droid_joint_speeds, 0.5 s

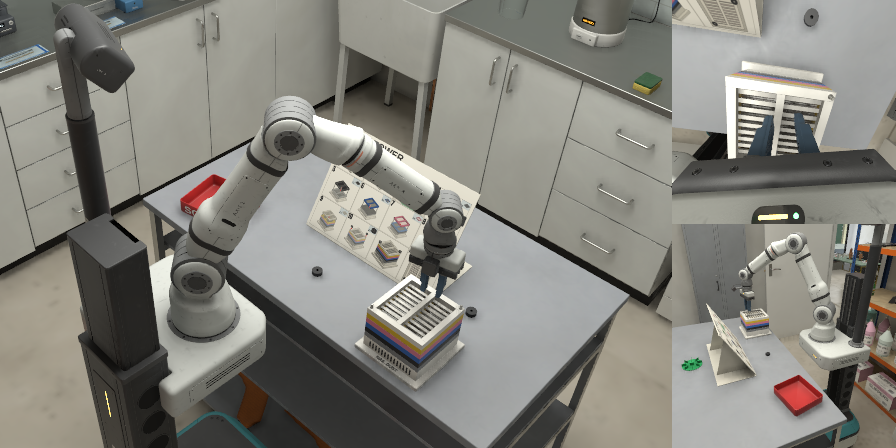R joints 45 22 104 0 53 -60, 422 -358 1026, 1 -1 -100, 26 -97 1, 26. Torso joints 512. Base. Camera -685 -1038 2283, 57 50 -65, 70 -72 6

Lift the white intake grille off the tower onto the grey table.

[0.08, -0.08, 0.19, 0.00, -0.11, 0.32, 0.77, 0.000, 0.000, 0.000, 0.000]
